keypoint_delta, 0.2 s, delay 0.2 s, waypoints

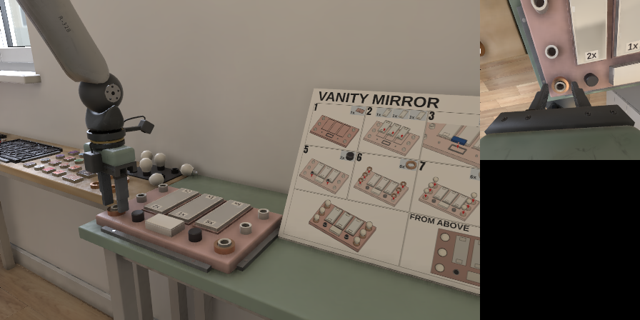R -259 296 663, 0 100 0, 77 0 -63, 45. Base. Camera 1061, 0 30 95, 100 1 0

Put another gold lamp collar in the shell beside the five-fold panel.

R430470460 B500500500
